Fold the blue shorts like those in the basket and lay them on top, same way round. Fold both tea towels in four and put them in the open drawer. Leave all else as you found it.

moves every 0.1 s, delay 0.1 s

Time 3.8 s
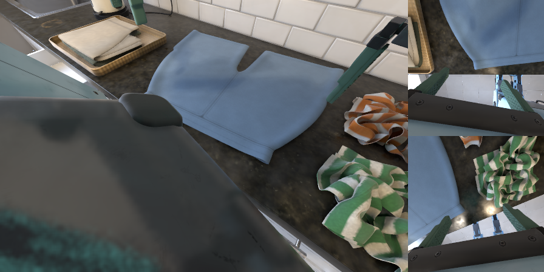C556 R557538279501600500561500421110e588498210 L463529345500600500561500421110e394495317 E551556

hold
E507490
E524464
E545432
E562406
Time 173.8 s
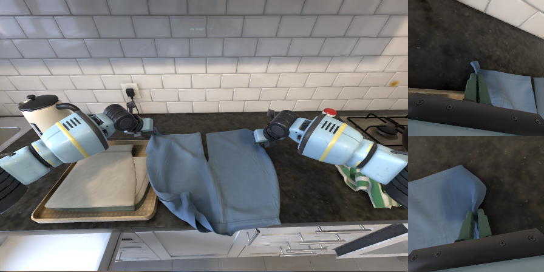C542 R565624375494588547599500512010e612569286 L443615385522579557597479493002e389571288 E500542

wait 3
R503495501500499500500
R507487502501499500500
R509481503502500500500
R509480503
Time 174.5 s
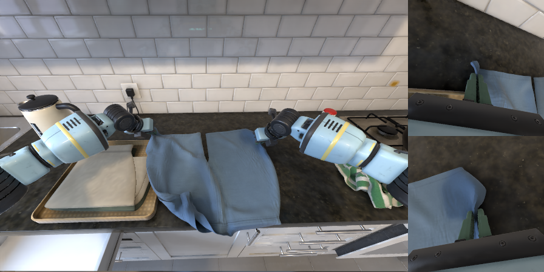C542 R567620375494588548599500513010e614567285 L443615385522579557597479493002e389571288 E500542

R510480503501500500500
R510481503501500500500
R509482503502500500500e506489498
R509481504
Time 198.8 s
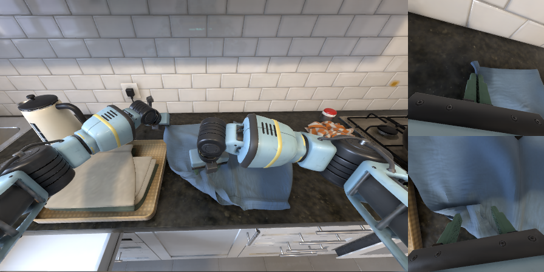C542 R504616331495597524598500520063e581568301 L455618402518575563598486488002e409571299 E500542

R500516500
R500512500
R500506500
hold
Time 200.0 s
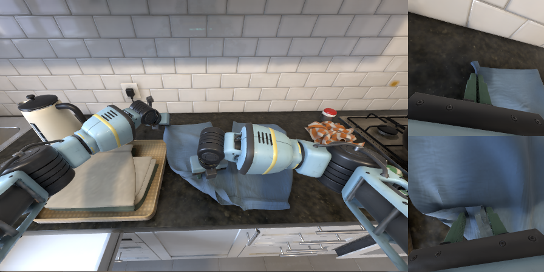C542 R504622331495597524598500520045e581571300 L455618402518575563598486488002e409571299 E500542

hold
R498500500500500500490
R498500500
R498500500500500500490
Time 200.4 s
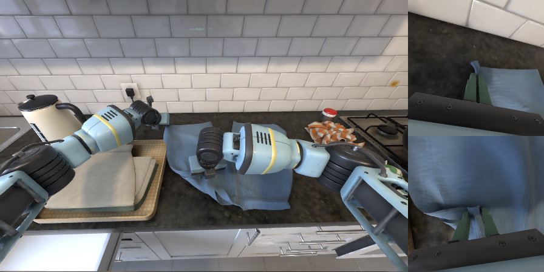C542 R503622331495597524598500520026e580571300 L455618402518575563598486488002e409571299 E500542

R498500500500500500490
R498500500500500500492
R499500500500500500492
R499500500
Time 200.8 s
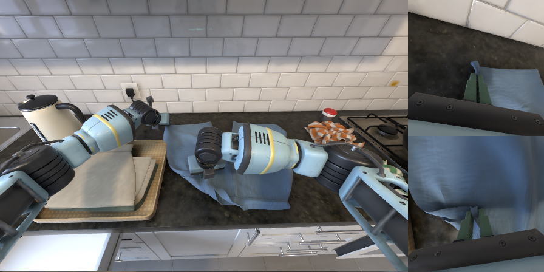C542 R502622331495597524598500520006e579571301 L455618402518575563598486488002e409571299 E500542

R499500500500500500495
hold
hold
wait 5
R498494495500506500500
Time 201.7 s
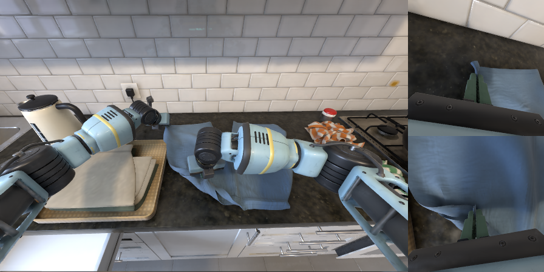C542 R502622331495597524598500520004e579571301 L455618402518575563598486488002e409571299 E500542

R495487489500512500500
R493484487500514499500
R493484487500514499500e488492504
R494484487500514500500
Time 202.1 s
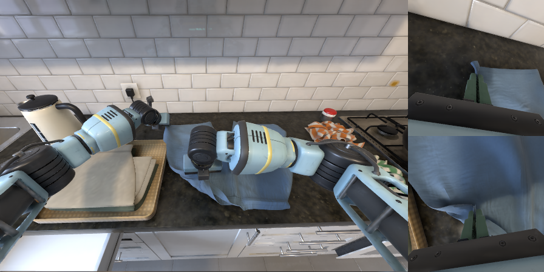C542 R499616326500597524600500501004e575569302 L455618402518575563598486488002e409571299 E500542

R494485487500514500500
R494485486499515500500
R494484487499515499500e487488504
R494484487500514499500e488480505
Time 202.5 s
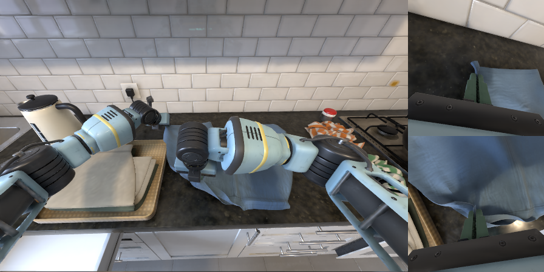C542 R497609320505597523598500479004e570566303 L455618402518575563598486488002e409571299 E500542

R494484487500514500500e489477505
R494485486500514500500e489477504
R494486487500513500500e489479503
R496491492500509500500e492486501
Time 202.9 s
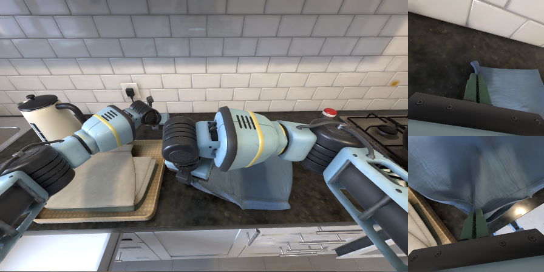C542 R494602315510597522591500459004e565556305 L455617402518575563598486488002e409571299 E500542

R499497497
hold
hold
hold
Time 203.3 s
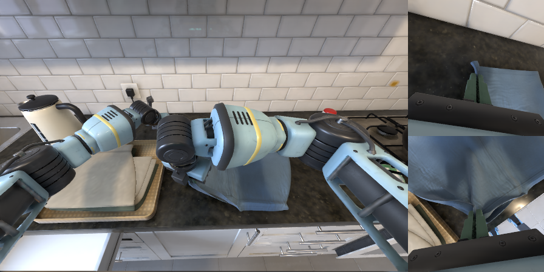C542 R494602314511597522590500457004e564555305 L455618402518575563598486488002e410571299 E500542

hold
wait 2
R501499499498504503500e505495501 L509493499500500501500
R502498497496508506500e510491501 L518486499500500502500
R503497496495510507500 L522482498500500503500
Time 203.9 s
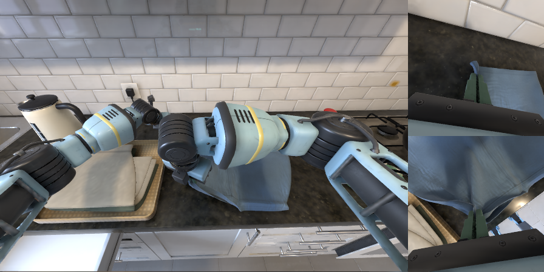C542 R494601313508598519587503451004e567553305 L458615402517576563598488488002e411570300 E500542

R503497496495510507500 L522481498500500503500
R502498496495510507500 L521483498500499502500
R502498496495510507500 L521483499500499502500
R502498496495510507500 L522483498500500503500
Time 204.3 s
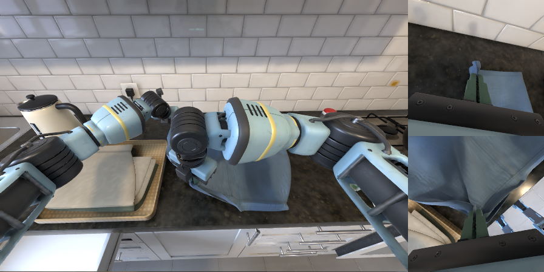C542 R495600312499599511579508439004e572555305 L468607401514576563599491489002e416566303 E500542

R503498497495510507500 L522483498
R503498497495510508500 L522483498500500502500
R502497497495510508500 L521483498500499503500
R502497497495510507500 L521482498
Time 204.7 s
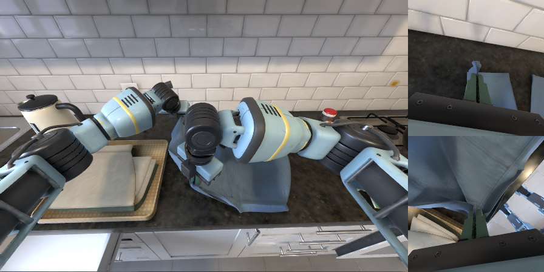C542 R496599310489599505567511427004e578559303 L477599400511577563599495489002e423562305 E500542

R502498496495510507500 L521483498500500502500
R502497497495510507500 L521483499500500503500
R502497497495510507500 L522483498500499503500e520485503
R502497497495510507500 L522483498501499502500
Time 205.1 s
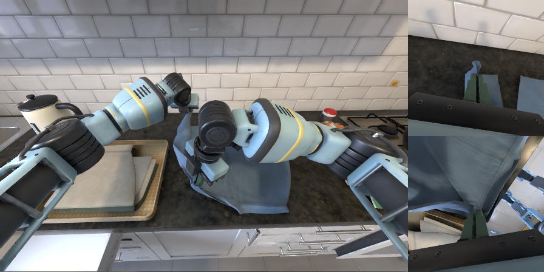C542 R497598309479598501554512417004e583562302 L487592399508577564599499489002e432557306 E500542

R502497497496509507500 L519484498500500502500
R501498498497505504500 L511490499
R500499499499502501500 L504496500
hold
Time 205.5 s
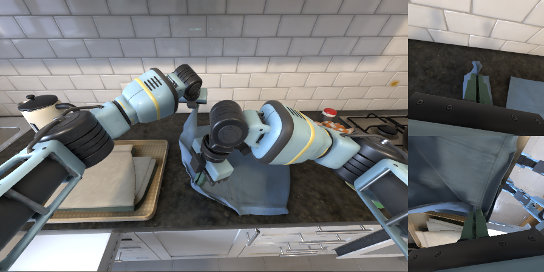C542 R497597308472596499546512412004e586564300 L492588399506577563599500490002e437554307 E500542

hold
hold
hold
L500500499
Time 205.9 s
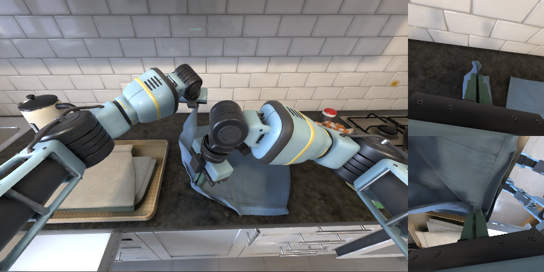C542 R497597308473596499546512412004e586564300 L492588399507577563599500489002e437554307 E500542

L500500499
R500500500
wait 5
B500499500
B500495500
B500490500
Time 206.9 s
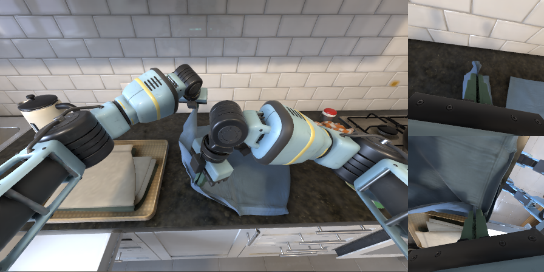C542 R498597308473596499546512412004e587564300 L492588399507577563599500489002e438554307 E500542

B500485500
B500480500
B500476500
B500472500
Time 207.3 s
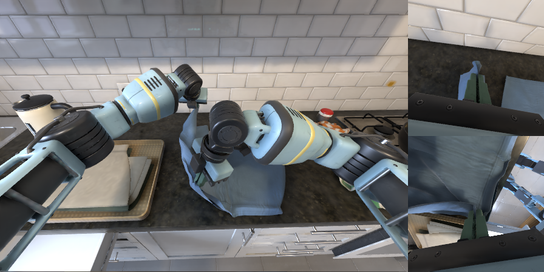C542 R498597308473596499546512412004e588564300 L492588399507577563599500489002e439554307 E500542

B500469500
B499467500
B499465500
B500464500
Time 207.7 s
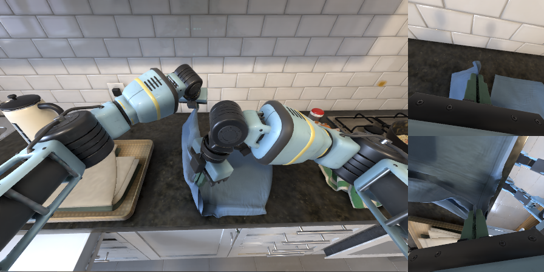C542 R497597308473596499546512412004e588564300 L492588398507577563599500489002e439554307 E500542

B500463500
B500464500
B500465500
B500466500
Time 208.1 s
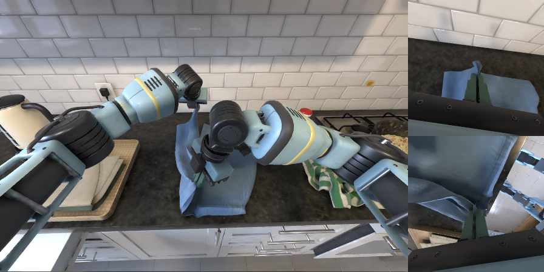C542 R497597308472596499546512412004e588564300 L492588398507577563599500489002e438554307 E500542

B499469500
B499472500
B500476500
B500480500
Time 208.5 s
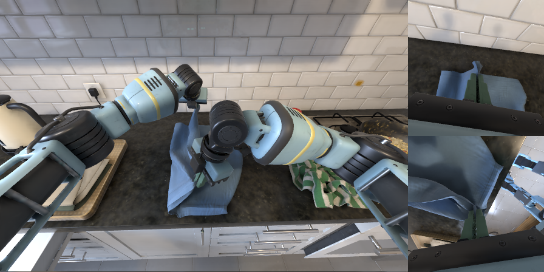C542 R497597308472596499546512412004e587564300 L492588399506577564599500489002e438554307 E500542

B500485500
B500490500
B500495500
hold
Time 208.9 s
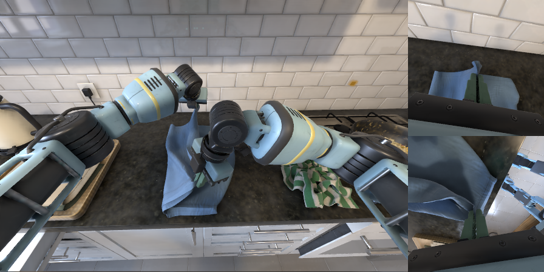C542 R497597308472596499546512412004e586564300 L492588399506577563599500489002e437554307 E500542

hold
hold
hold
hold
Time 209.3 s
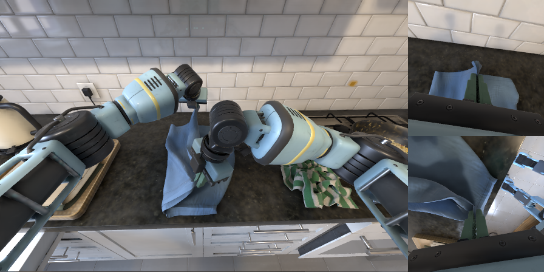C542 R498597308473596499546512412004e587564300 L492588399507577563599500489002e437554307 E500542

hold
hold
hold
R499500500 B500499500
R497500500 B500497500
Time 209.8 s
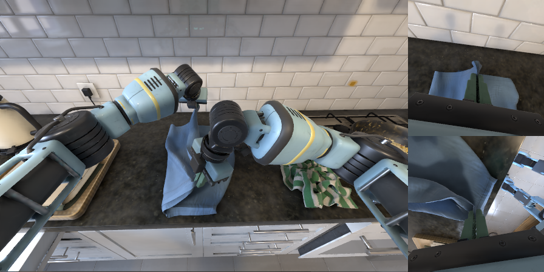C542 R497597308473596499546512412004e586564300 L492588399507577563599500489002e437554307 E500542

R495500500 B500495500
R493500500 B500493500
R492500500 B500492500
R490500500 B500490500
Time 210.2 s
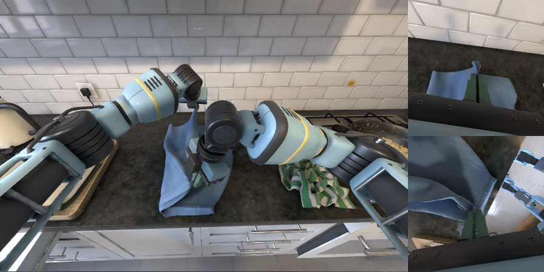C542 R494598308473596499546512412004e583564301 L492588399507577563599500489002e437554307 E500542

R488499500 B499489499
R487499500 B499487499
R487500500 B500486500
R485500500 B500485500
